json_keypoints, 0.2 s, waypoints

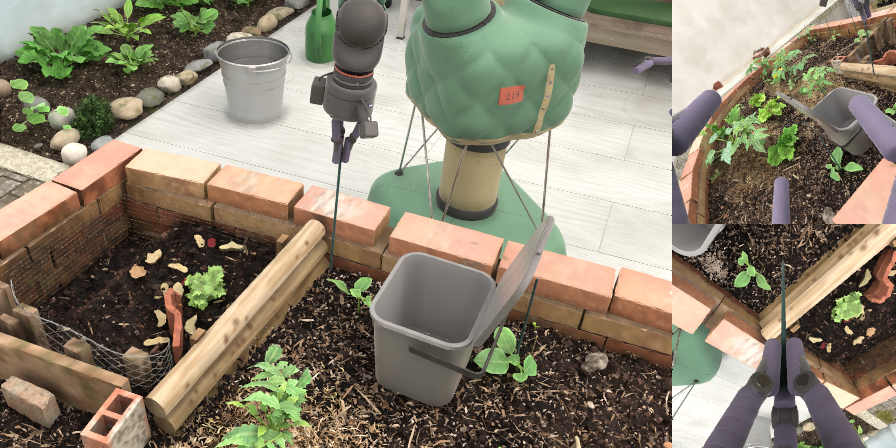R 409 -539 406, -8 -8 -99, 53 -85 3, 6. L 512 25 518, 29 -95 -7, -96 -29 -5, 102. Camera 1373 -901 1034, -75 28 -60, 33 94 3
{"right": {"points": [418.9, -529.0, 525.3, 402.5, -527.9, 405.8, 416.2, -549.7, 406.4]}, "left": {"points": [476.8, 139.3, 526.8, 453.3, 7.3, 515.3, 570.0, 42.3, 521.0]}}

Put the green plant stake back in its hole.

{"right": {"points": [442.1, -512.9, 472.5, 421.5, -502.0, 354.3, 433.1, -518.2, 352.5]}, "left": {"points": [477.0, 139.1, 526.6, 453.3, 7.1, 515.3, 570.0, 42.0, 521.0]}}
